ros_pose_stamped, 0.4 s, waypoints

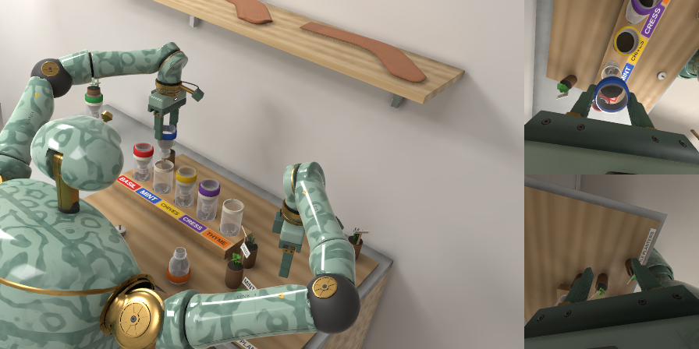R 462 -296 181, 0 0 -100, -90 -44 0, 68. L 592 223 237, 0 0 -100, -99 -17 0, 55. Base. Camera -328 -684 929, 72 45 -52, 60 -79 15
right_pose: {position: {x: 0.4621, y: -0.2959, z: 0.1811}, orientation: {x: -0.848, y: 0.530, z: -0.001, w: 0.001}}
right_gripper: {position: 0.0682}
left_pose: {position: {x: 0.5923, y: 0.2230, z: 0.2374}, orientation: {x: -0.765, y: 0.644, z: 0.001, w: 0.001}}
left_gripper: {position: 0.0547}
base: {forward: 0.0000, left: 0.0000, turn_left: 0.000}

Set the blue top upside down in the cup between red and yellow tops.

right_pose: {position: {x: 0.4622, y: -0.2958, z: 0.1812}, orientation: {x: -0.848, y: 0.530, z: -0.001, w: 0.001}}
left_pose: {position: {x: 0.5916, y: 0.2238, z: 0.1952}, orientation: {x: -0.765, y: 0.644, z: -0.007, w: -0.004}}
left_gripper: {position: 0.0523}
base: {forward: 0.0000, left: 0.0001, turn_left: 0.000}
